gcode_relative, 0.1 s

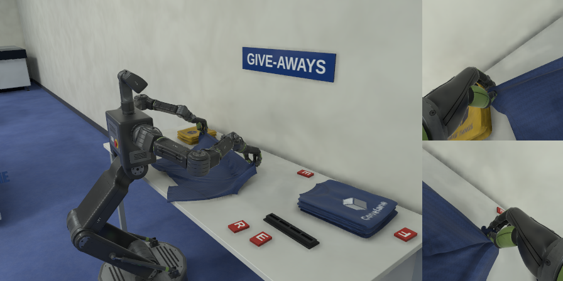R 542 -345 105, 22 2 -97, 97 5 22, 0, tips 17 45 122, 22 60 126, 4 57 126, -13 50 122, -27 52 109. L 570 252 103, 21 1 -98, -97 -12 -21, 0, tips 16 -47 121, 22 -58 126, 5 -55 125, -12 -50 122, -28 -53 110. Base. Camera -427 -1683 828, 45 83 -34, 87 -49 -3

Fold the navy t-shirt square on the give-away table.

T1 G91 G1 X4.7 Y0.6 Z-2.0
T2 G91 G1 X4.6 Y0.7 Z-0.9
